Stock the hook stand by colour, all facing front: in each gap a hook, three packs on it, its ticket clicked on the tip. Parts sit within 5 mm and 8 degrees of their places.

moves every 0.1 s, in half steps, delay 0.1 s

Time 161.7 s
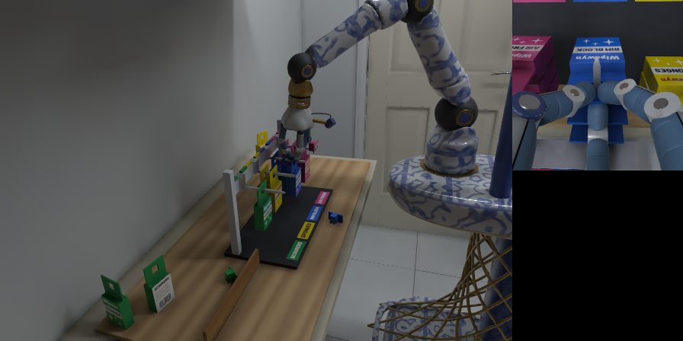C525 R520614522490599508421497439007t500489646i509504646m489507648e599520533

Rm498501499
Ri502502500
hold
hold
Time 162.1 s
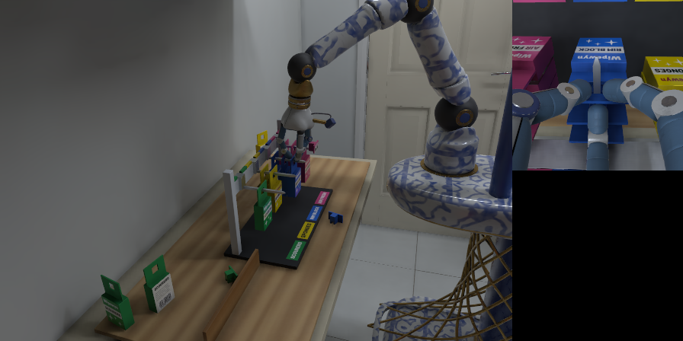C525 R520614522490599508421497439014t500485646i513507646m487508647e599520533

hold
hold
hold
R500480500
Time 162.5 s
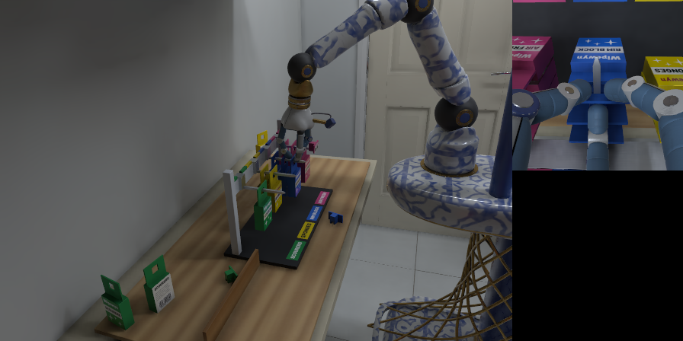C525 R520614522490599508421497439014t500485646i513507646m487508647e599520533

R498458502500502500500t500496500i503502500m497501500
R498442511500510500500
R495436524498522502500
R493444543497538503500
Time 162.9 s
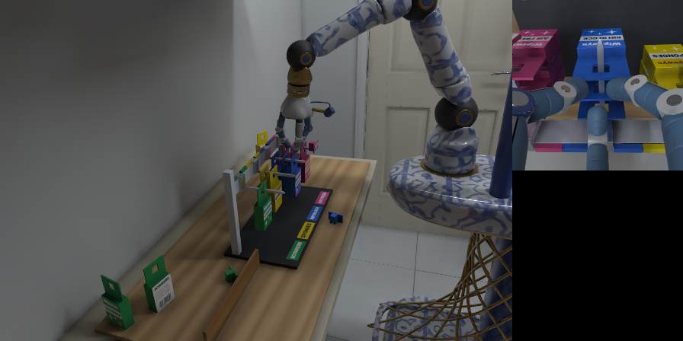C525 R519605523490599508418497443020t500482646i515509646m484509646e601519533

R491458559495552505500
R487468572495564505500
R485472579493572508500
R483476582493574508500
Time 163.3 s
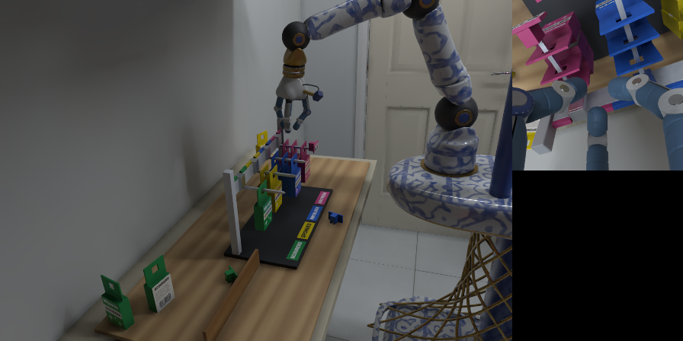C525 R517596537490599508402491482021t500481646i516509646m484509647e603518535

R484480583493574508500
R483482582493574508500
R483484582493574508500
R483490580493574508500
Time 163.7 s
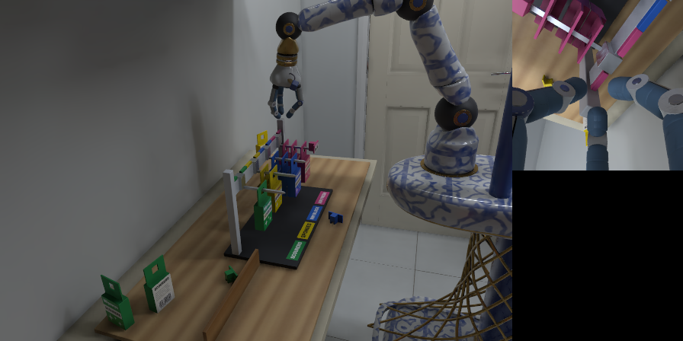C525 R514592555489599509408486538021t500481646i516509646m484509647e601519538

R483494582493574508500
R483500580493572508500
R483506580493572508500
R483514580492574510500
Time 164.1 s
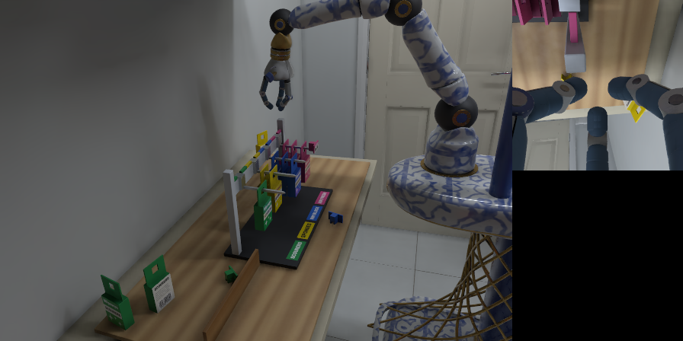C525 R510591572489599509443486581021t500481646i516509646m484509647e595522542

R483522580492574510500
R482528578493574508500
R480532578493574508500
R482536578492574510500
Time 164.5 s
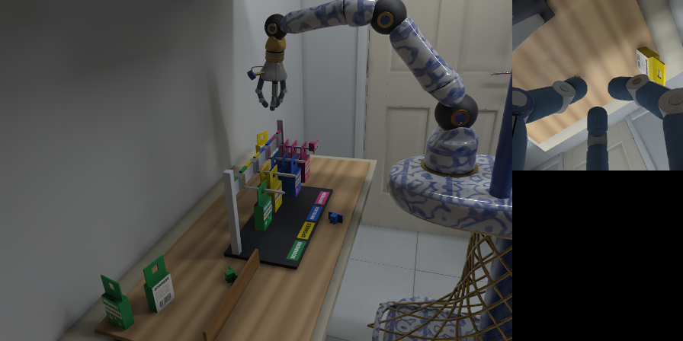C525 R506596589489599510497490599021t500481646i516509646m484509647e588528547

R484538577492574510500
R484540577492572510500
R482544578492572510500
R484544577490574510500
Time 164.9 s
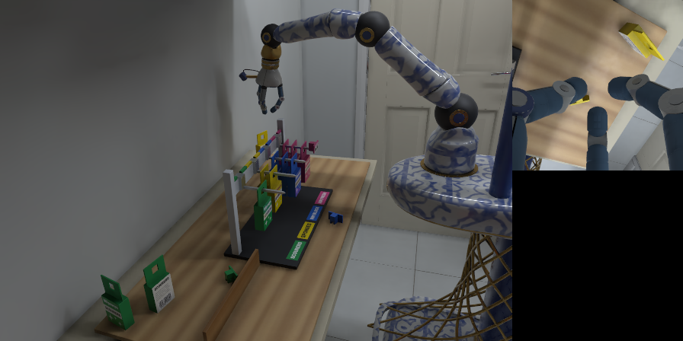C525 R503605606487599510550498586021t500481646i516509646m484509647e579537554

R486544575490572510500
R487542570492568510500
R489538562493560508500
R491528545493544508500
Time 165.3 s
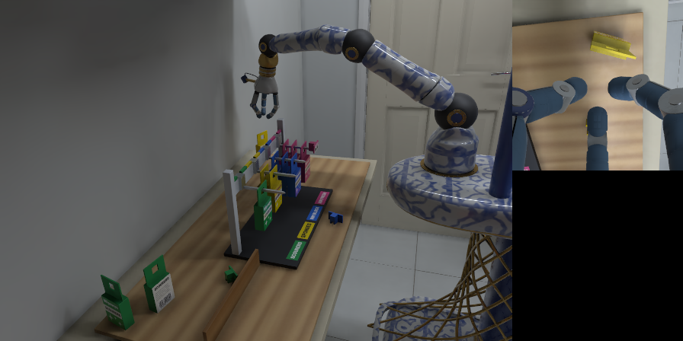C525 R499614622486599510587507549021t500481646i516509646m484509647e572549564

R494518530495528505500
R499508515498514502500
R499502504
hold
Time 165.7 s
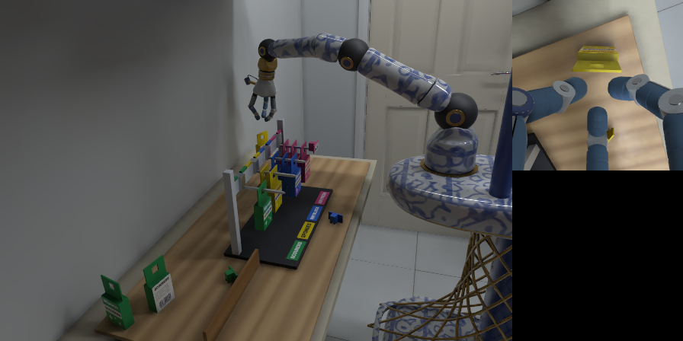C525 R499618628485598509594511532021t500481646i516509646m484509647e570556570

R500498500
hold
hold
R496516501
R493536504500502500500
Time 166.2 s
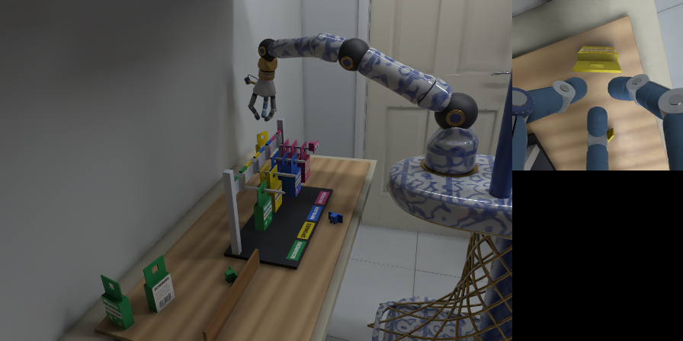C525 R498618628485598510594511532021t500481646i516509646m484509647e570556570

R491554504
R491560504500502500500t500502500i498499500m502499500
R491554504t500504500i496498500m504498500
R493538506t500504500m504498500
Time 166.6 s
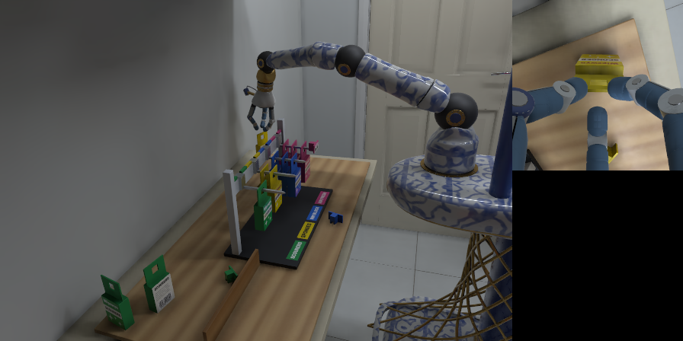C525 R496629629486598510595511531019t500482646i515509646m484509647e568561571

R498520502t500504500i496498500m504498500
Rt500504500i496498500m505498500
Rt500504500i496498500m505497500
Rt500504500i496498500m505497500
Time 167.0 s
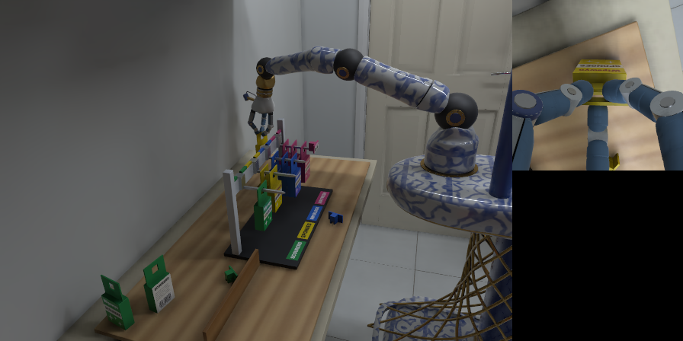C525 R496633629485598510595511531009t500488646i511506646m489506647e567564571

Rt500505500i496497500m500499499
R500496500t500505500i495497500m500500499
R502484500t500506500i495497500
R505466497t500502499i497499498m506497498
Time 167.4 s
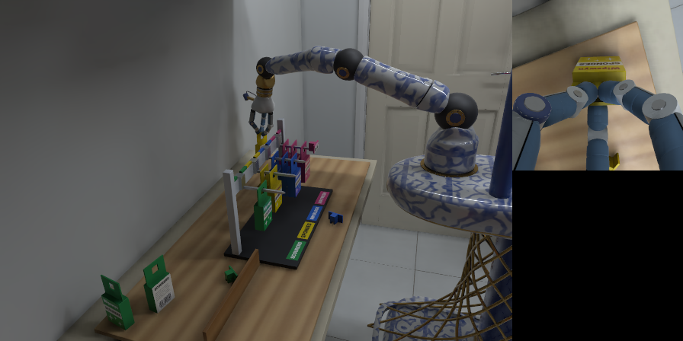C525 R496633629486598510595511531004t500492647i508504647m489507647e567564571

R509448494t500504496i493497495m510494495
R509438494t500507495i490494492m513492493
R507446496t500508495i489494493
R505462497500500502500i490495494m512493493
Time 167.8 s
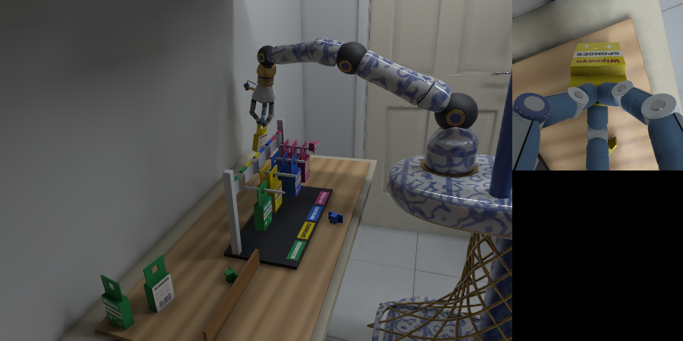C525 R497621628485598510595511531001t500493646i507503646m491505647e569559570

R503480497
R502492498
hold
hold
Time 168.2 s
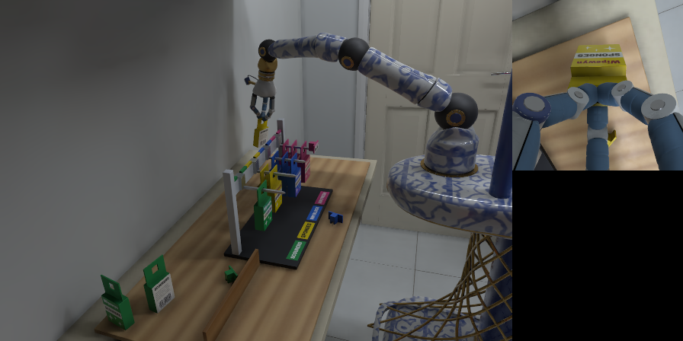C525 R498618628484598510594512531001t500493646i506503646m491505647e570556569

R513498485502490498500
R528496467503476495500
R547492445505458495500e528426443
R564490429507446492500e545412433
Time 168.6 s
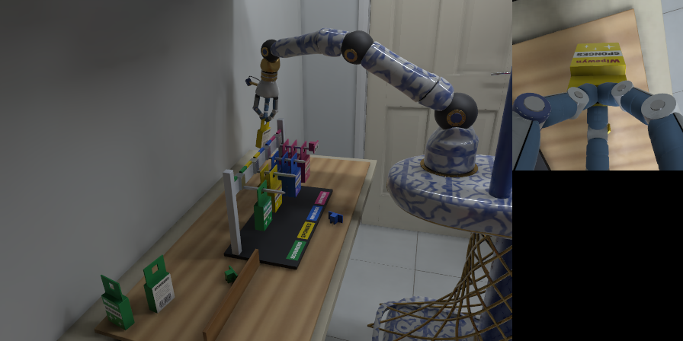C525 R502618623485598510590509543001t500493646i506503646m491505647e572551566

R574488416508436490500
R578488409508430488500
R580490407508428488500
R580490407506428489500
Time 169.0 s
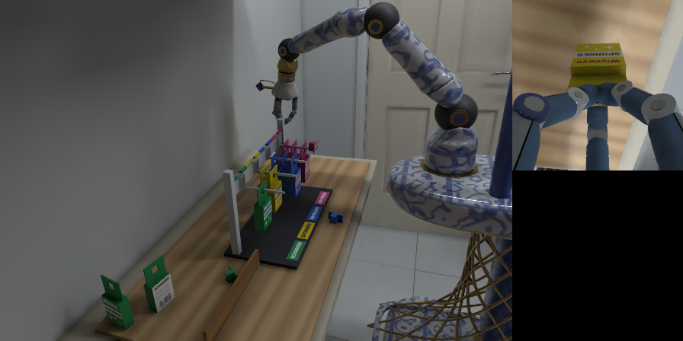C525 R518616604487599509560501580001t500493646i506503646m491505647e585531552

R579488405506428489500
R577488405506426489500
R575490404506426489500
R573490402504426489500
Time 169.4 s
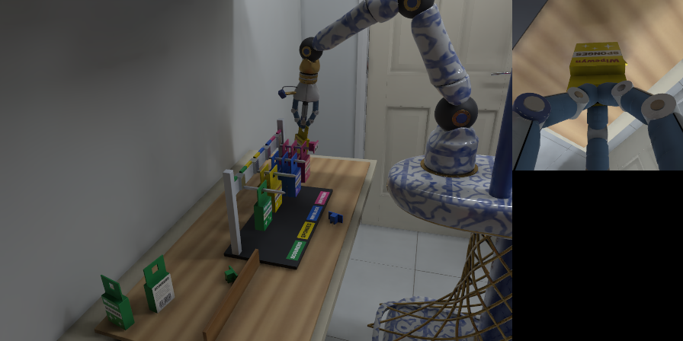C525 R535614584489599508509493599001t500493646i506503646m491505647e604519543

R566490401504424489500t500507497m512492493
R560492401504424489500
R550494401504424489500
R540494401502424489500
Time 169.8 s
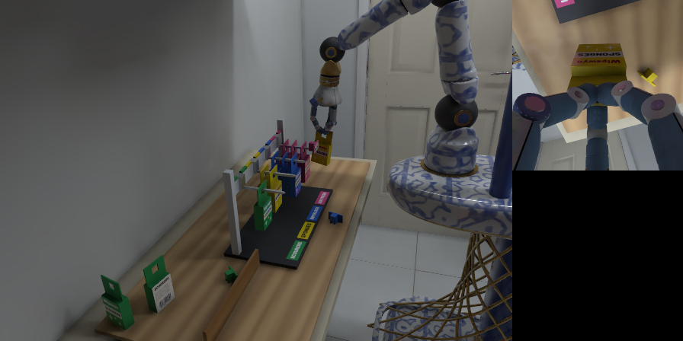C525 R549612562492599506453490588001t500493646i507503646m491505647e621513538

R521496399502426489500
R502498397502426491500
R481500396500424492500
R465502395498424492500
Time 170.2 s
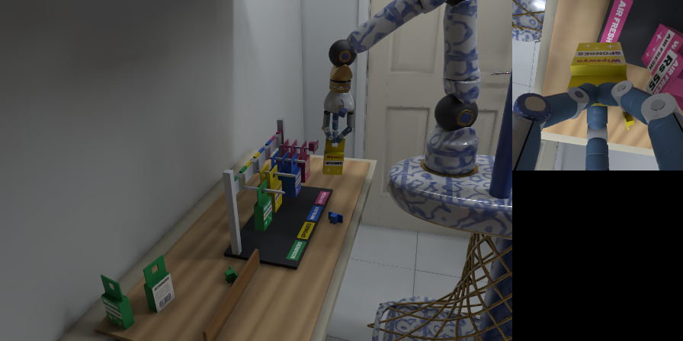C525 R552612540495600505413493549001t500493646i507503646m491505647e628512536

R448504395499424494500
R438504395499424494500
R434504398499426494500
R429504401499428496500
